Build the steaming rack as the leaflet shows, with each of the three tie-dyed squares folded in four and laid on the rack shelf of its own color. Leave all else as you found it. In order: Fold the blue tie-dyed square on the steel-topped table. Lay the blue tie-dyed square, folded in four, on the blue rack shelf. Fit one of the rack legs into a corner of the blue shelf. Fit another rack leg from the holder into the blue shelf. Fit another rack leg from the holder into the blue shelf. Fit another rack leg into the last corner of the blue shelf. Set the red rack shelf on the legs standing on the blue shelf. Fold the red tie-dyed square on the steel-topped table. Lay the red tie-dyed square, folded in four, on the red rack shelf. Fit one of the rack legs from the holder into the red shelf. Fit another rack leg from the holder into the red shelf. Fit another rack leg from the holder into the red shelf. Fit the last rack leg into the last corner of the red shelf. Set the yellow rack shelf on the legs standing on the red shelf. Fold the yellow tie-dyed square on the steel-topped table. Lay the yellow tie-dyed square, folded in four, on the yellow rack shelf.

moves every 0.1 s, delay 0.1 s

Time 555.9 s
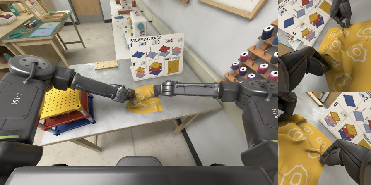C552 R529636351500600499478501598000t513533605i514544606m505538553r492536547l482535543e597564298 L487636343500600500470500405000t513467603i514455604m506462553r491464547l482465543e418550308 E500552

R501490498i503485494 L498488499500498500500
R500487498 L498486499500497500500t501492498
R501486498500502500500i503485494 L497486499500496500500i501506498
R501487499500503500500 L496487500500494500500t501493498
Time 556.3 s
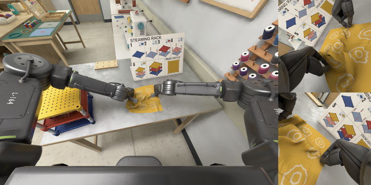C552 R529633350500600499479501598000t512534605i514545606m505538553r492536547l482535543e598562297 L487633343500600500472500404000t513467603i514455604m506462553r491464547l482465543e417548307 E500552

R502487499500503500500t502513495 L494488500500493500500i501507498
R502488498500503500500 L493488500500493500500t501493497
R503488498500503500500 L492488499500493500500e499490499
R503488498500503500500 L491488499500493500500t501492497i501507497e497491498
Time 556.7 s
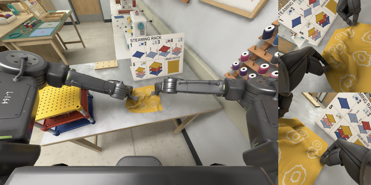C552 R529629350500600499482501598000t512534605i514545606m505538553r492536547l482535543e599561296 L485629343500600500479500402000t513467604i514455604m506462553r491464547l482465543e416546306 E500552

R503489498500503500500 L491489500500493500500
R502491498500503500500 L491491500500493500500
R502492498 L492493500500495501500
R501495498500502499500 L494495500500496501500
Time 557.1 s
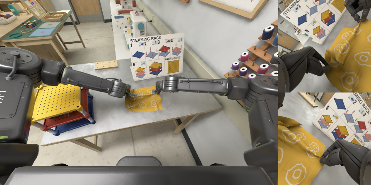C552 R530626350500600499486501599000t513534605i514544606m505538553r492536547l482535543e600560296 L482626343500600499487500401000t513468604i514456604m506462553r491464547l482465543e414544305 E500552

R501497499
L499499499500499500500
R500499499
hold
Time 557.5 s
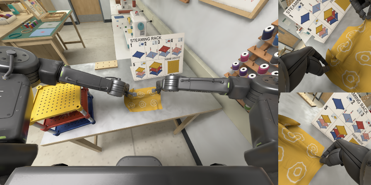C552 R531625350501600499488501599000t513534605i514544606m505538553r492536547l482535543e600559296 L481624344500600499490499400000t513468604i514456604m506462553r491464547l482465543e414543305 E500552

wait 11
L499499499
hold
hold
hold
hold
hold
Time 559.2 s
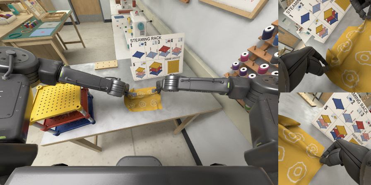C552 R531625350501600499488501599000t513534605i514544606m505538553r492536547l482535543e600559296 L480624344500600499490499400000t513468603i514456604m506462553r491464547l482465543e414543305 E500552

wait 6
R501497499 L499498499500499500500
R502495499501501501500 L499495499500498500500
R503491498 L498491500500496500500
R504487497 L497487500500495500500
R505484498500502500500e504490498 L496484500501494500500
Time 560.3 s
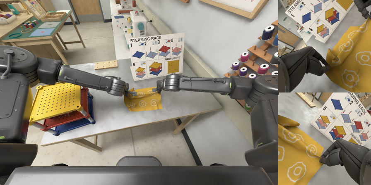C552 R532623350500600500488500599000t513534605i514544606m505538553r492536547l482535543e601559295 L480623344500600499493499400000t513468603i514456604m506462553r491464547l482465543e413542305 E500552

R505482498500502500500e504489498 L496483500501494500500
R504482498500502500500e504489498 L496482501501494500500
R504481499500502500500 L497482501500495500500
R504481499500502500500 L498480502
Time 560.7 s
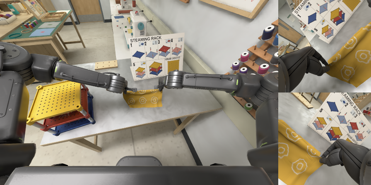C552 R533616349500600500491500600000t513534605i514544606m505538553r492536547l482535543e603554294 L479616344500600500501500400000t513468603i514456604m506462553r491464547l482465543e412539304 E500552

R504480499500503500500 L499480503500498500500e501487498
R503480499 L499480504e502486498
R503480499500503500500 L500480504500499500500
R502481500 L500481505
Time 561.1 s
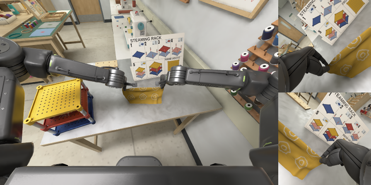C552 R535611349499600500493500600000t513533605i514544606m505538553r492536547l482535543e604552293 L478611346500600500503500400000t513468603i514455604m506462553r491464547l482465543e412535303 E500552

R502483501500502500500 L501483506500499500500
R502485502500502500500 L500485508
R502487504500502500500 L501487509500500500500
R501488506500502500500 L500488511500501500500
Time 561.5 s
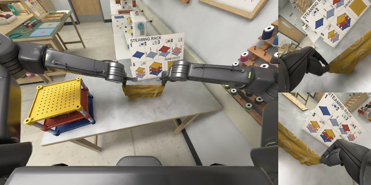C552 R535605350499600500496500600000t513533605i514544606m505538553r492536547l482535543e604550293 L479605348500600500504500400000t513468603i514455604m506462553r491464547l482465543e412532302 E500552

R501489509 L500489512500502500500
R501490512500502500500 L500490514
R501491514 L500491516
R501492515 L501492517501501500500
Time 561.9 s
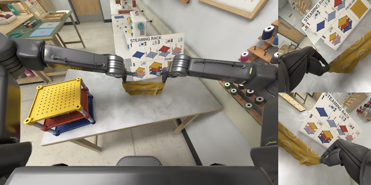C552 R536602354499600500498500600000t513533605i514544606m505538553r492536547l482535543e604548294 L479602353500600499502499400000t513468603i514455604m506462553r491464547l482465543e413531302 E500552

R501493514501501500500 L501494516
R501495511 L500495513501501500500
R501497508 L500497509500501500500
R500498504
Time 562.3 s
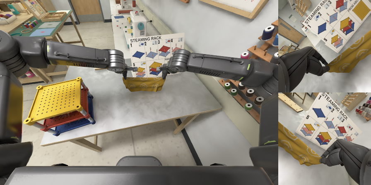C552 R536600358499600500499500600000t513533605i514544606m505538553r492536547l482535543e602548295 L479600358500600500501500400000t513468603i514455604m506462553r491464547l482465543e414531303 E500552

hold
hold
hold
hold
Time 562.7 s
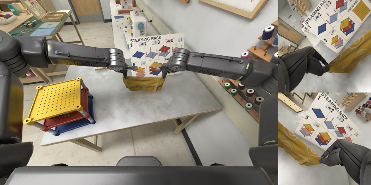C552 R536600359499600500499499600000t513533605i514544606m505538553r492536547l482535543e602548295 L479600359500600500500500400000t513468603i514456604m506462553r491464547l482465543e415531303 E500552

hold
hold
hold
hold
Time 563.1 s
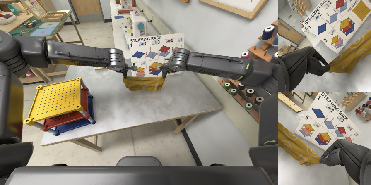C552 R536600359499600501499499600000t513533605i514544606m505538553r492536547l482535543e602548295 L479600359500600500500500400000t513468603i514456604m506462553r491464547l482465543e415531303 E500552

hold
hold
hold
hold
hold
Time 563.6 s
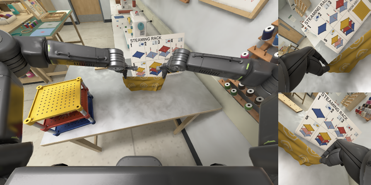C552 R536600359499600501499499600000t513533605i514544606m505538553r492536547l482535543e602548295 L479600359500600500500500400000t513468603i514456604m506462553r491464547l482465543e415531303 E500552

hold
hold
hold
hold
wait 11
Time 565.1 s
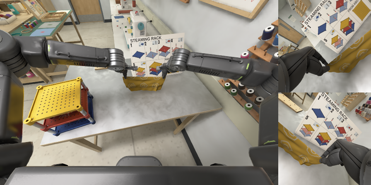C552 R536600359499600501499499600000t513533605i514544606m505538553r492536547l482535543e602548295 L479600359500600500500500400000t513467603i514455604m506462553r491464547l482465543e415531303 E500552

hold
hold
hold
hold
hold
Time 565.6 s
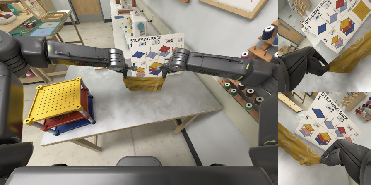C552 R536600359499600501499499600000t513533605i514544606m505538553r492536547l482535543e602548295 L479600359500600500500500400000t514467603i514455604m506462553r491464547l482465543e415531303 E500552

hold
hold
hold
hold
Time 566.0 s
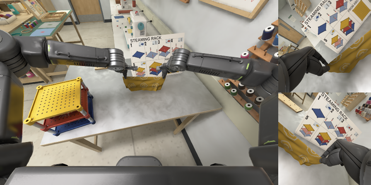C552 R536600359499600501499499600000t513533605i514544606m505538553r492536547l482535543e602548295 L479600359500600500500500400000t514467603i514455604m506462553r491464547l482465543e415531303 E500552

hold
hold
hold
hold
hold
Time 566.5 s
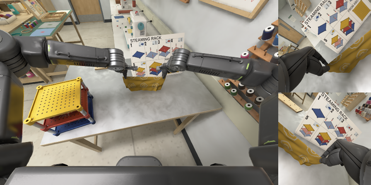C552 R536600359499600501499499600000t513533605i514544606m505538553r492536547l482535543e602548295 L479600359500600500500500400000t514467603i514455604m506462553r491464547l482465543e415531303 E500552

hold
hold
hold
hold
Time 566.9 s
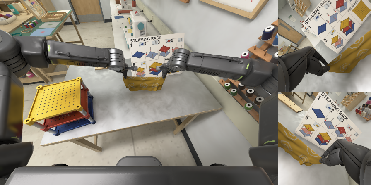C552 R536600359499600501499499600000t513533605i514544606m505538553r492536547l482535543e602548295 L479600359500600500500500400000t514467603i514455604m506462553r491464547l482465543e415531303 E500552

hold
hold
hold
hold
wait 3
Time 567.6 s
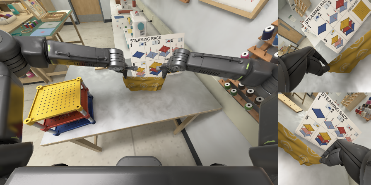C552 R536600359499600501499499600000t513533605i514544606m505538553r492536547l482535543e602548295 L479600359500600500500500400000t514467603i514455604m506462553r491464547l482465543e415531303 E500552

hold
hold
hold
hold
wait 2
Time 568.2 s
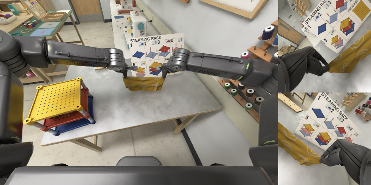C552 R536600359499600501499499600000t513533605i514544606m505538553r492536547l482535543e602548295 L479600359500600500500500400000t514467603i514455604m506462553r491464547l482465543e415531303 E500552

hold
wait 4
R498499499500501499500 L500499499e501498500
R497499499 L501499499e503498501
L501499499501500500500e503498501
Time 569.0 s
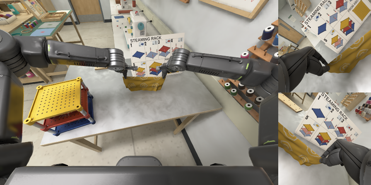C552 R536600359499600500500500600000t513533605i514544606m505538553r492536547l482535543e601548295 L479600359500600500500500400000t514467603i514455604m506462553r491464547l482465543e415531303 E500552

hold
hold
hold
hold
hold
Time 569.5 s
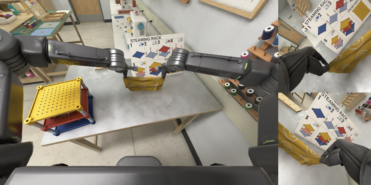C552 R536600359500600500500500600000t513533605i514544606m505538553r492536547l482535543e601547296 L480600359500600500500500400000t514467603i514455604m506462553r491464547l482465543e415530303 E500552

hold
hold
hold
hold
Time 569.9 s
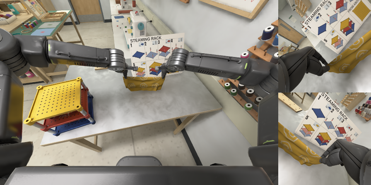C552 R536600359500600500500500600000t513533605i514544606m505538553r492536547l482535543e601547296 L480600359500600500500500400000t514467603i514455604m506462553r491464547l482465543e415530303 E500552

hold
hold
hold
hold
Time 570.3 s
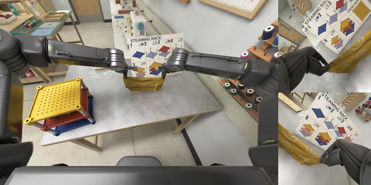C552 R536600359500600500500500600000t513533605i514544606m505538553r492536547l482535543e601547296 L480600359500600500500500400000t514467603i514455604m506462553r491464547l482465543e415530303 E500552

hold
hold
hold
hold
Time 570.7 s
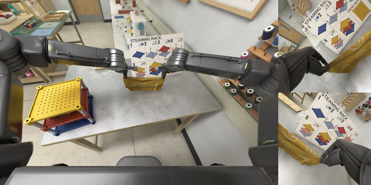C552 R536600359500600500500500600000t513533605i514544606m505538553r492536547l482535543e601547296 L480600359500600500500500400000t514467603i514455604m506462553r491464547l482465543e415530303 E500552

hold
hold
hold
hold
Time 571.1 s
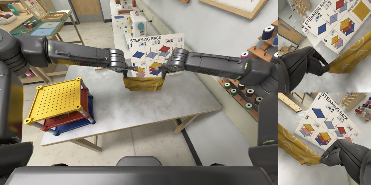C552 R536600359500600500500500600000t513533605i514544606m505538553r492536547l482535543e601547296 L480600359500600500500500400000t514467603i514455604m506462553r491464547l482465543e415530303 E500552

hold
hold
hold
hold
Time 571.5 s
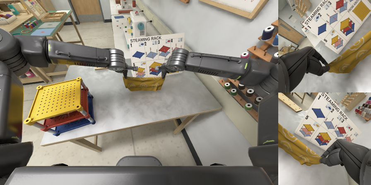C552 R536600359500600500500500600000t513533605i514544606m505538553r492536547l482535543e601547296 L480600359500600500500500400000t514467603i514455604m506462553r491464547l482465543e415530303 E500552

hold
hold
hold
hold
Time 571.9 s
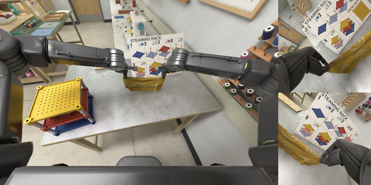C552 R536600359500600500500500600000t513533605i514544606m505538553r492536547l482535543e601547296 L480600359500600500500500400000t514467603i514455604m506462553r491464547l482465543e415530303 E500552

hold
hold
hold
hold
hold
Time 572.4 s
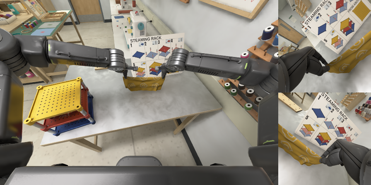C552 R536600359500600500500500600000t513533605i514544606m505538553r492536547l482535543e601547296 L480600359500600500500500400000t514467603i514455604m506462553r491464547l482465543e415530303 E500552

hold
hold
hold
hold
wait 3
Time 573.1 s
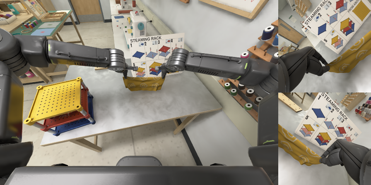C552 R536600359500600500500500600000t513533605i514544606m505538553r492536547l482535543e601547296 L480600359500600500500500400000t514467603i514455604m506462553r491464547l482465543e415530303 E500552

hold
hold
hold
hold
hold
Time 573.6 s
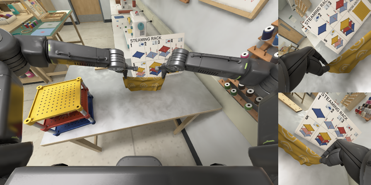C552 R536600359500600500500500600000t513533605i514544606m505538553r492536547l482535543e601547296 L480600359500600500500500400000t514467603i514455604m506462553r491464547l482465543e415530303 E500552

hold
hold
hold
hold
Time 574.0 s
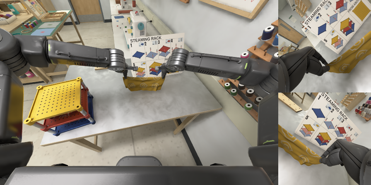C552 R536600359500600500500500600000t513533605i514544606m505538553r492536547l482535543e601547296 L480600359500600500500500400000t514467603i514455604m506462553r491464547l482465543e415530303 E500552

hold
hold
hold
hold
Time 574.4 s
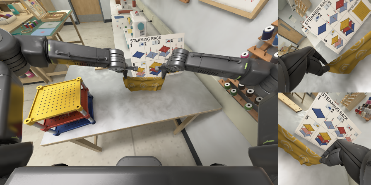C552 R536600359500600500500500600000t513533605i514544606m505538553r492536547l482535543e601547296 L480600359500600500500500400000t514467603i514455604m506462553r491464547l482465543e415530303 E500552

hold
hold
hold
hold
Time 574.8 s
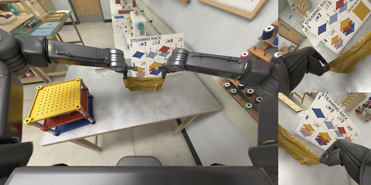C552 R536600359500600500500500600000t513533605i514544606m505538553r492536547l482535543e601547296 L480600359500600500500500400000t514467603i514455604m506462553r491464547l482465543e415530303 E500552

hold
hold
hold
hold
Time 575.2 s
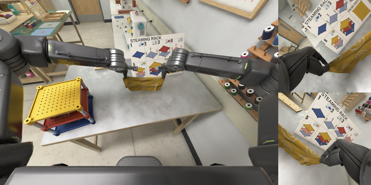C552 R536600359500600500500500600000t513533605i514544606m505538553r492536547l482535543e601547296 L480600359500600500500500400000t514467603i514455604m506462553r491464547l482465543e415530303 E500552

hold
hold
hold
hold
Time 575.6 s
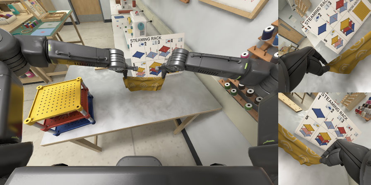C552 R536600359500600500500500600000t513533605i514544606m505538553r492536547l482535543e601547296 L480600359500600500500500400000t514467603i514455604m506462553r491464547l482465543e415530303 E500552

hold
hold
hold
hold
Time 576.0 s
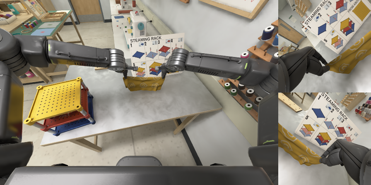C552 R536600359500600500500500600000t513533605i514544606m505538553r492536547l482535543e601547296 L480600359500600500500500400000t514467603i514455604m506462553r491464547l482465543e415530303 E500552

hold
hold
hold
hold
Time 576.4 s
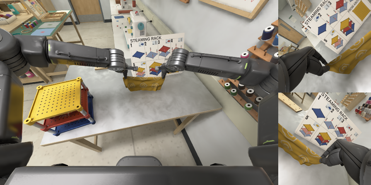C552 R536600359500600500500500600000t513533605i514544606m505538553r492536547l482535543e601547296 L480600359500600500500500400000t514467603i514455604m506462553r491464547l482465543e415530303 E500552

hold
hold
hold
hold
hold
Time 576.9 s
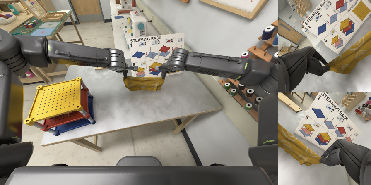C552 R536600359500600500500500600000t513533605i514544606m505538553r492536547l482535543e601547296 L480600359500600500500500400000t514467603i514455604m506462553r491464547l482465543e415530303 E500552

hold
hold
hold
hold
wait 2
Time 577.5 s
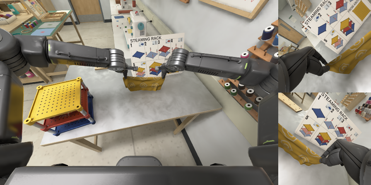C552 R536600359500600500500500600000t513533605i514544606m505538553r492536547l482535543e601547296 L480600359500600500500500400000t514467603i514455604m506462553r491464547l482465543e415530303 E500552

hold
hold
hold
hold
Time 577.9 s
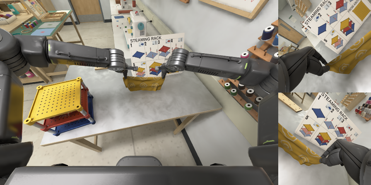C552 R536600359500600500500500600000t513533605i514544606m505538553r492536547l482535543e601547296 L480600359500600500500500400000t514467603i514455604m506462553r491464547l482465543e415530303 E500552

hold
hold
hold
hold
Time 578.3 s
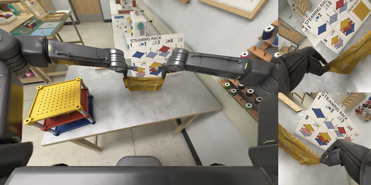C552 R536600359500600500500500600000t513533605i514544606m505538553r492536547l482535543e601547296 L480600359500600500500500400000t514467603i514455604m506462553r491464547l482465543e415530303 E500552

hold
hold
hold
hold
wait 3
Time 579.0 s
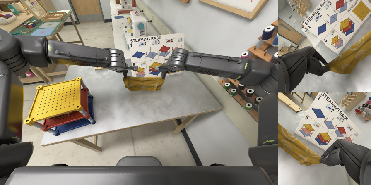C552 R536600359500600500500500600000t513533605i514544606m505538553r492536547l482535543e601547296 L480600359500600500500500400000t514467603i514455604m506462553r491464547l482465543e415530303 E500552

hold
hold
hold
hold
